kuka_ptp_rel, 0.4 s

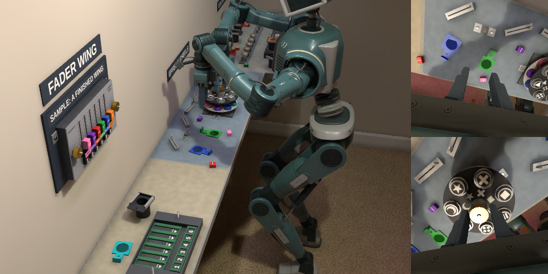R joints 105 -5 -90 88 -75 89 -58, 353 118 962, -1 1 -100, -50 -87 0, 35. L joints 114 75 -89 114 -74 109 -136, 366 350 1024, 1 0 -100, 5 -100 0, 36. Torso joints 315. Base. Camera -32 1954 1885, 20 -83 -53, -97 -24 0

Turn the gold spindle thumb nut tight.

R: PTP_REL {A1 0.05, A2 0.01, A3 -0.03, A4 0.04, A5 0.05, A6 -0.06, A7 0.06}
R: GRIP(22.3)
